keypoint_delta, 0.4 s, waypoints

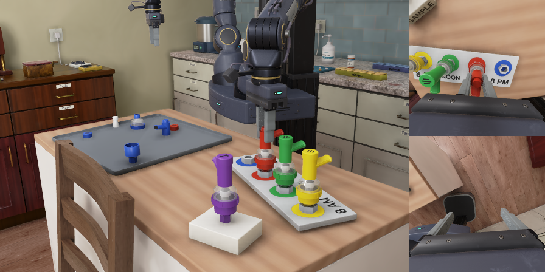R -216 185 1924, 0 100 0, -25 0 97, 110. L 129 306 964, 0 100 -1, -33 1 94, 25. Base. Camera 421, -1 30 95, 100 3 0

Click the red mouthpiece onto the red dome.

R500499498500501501500501501 L500510499502499493496500512 B500500500
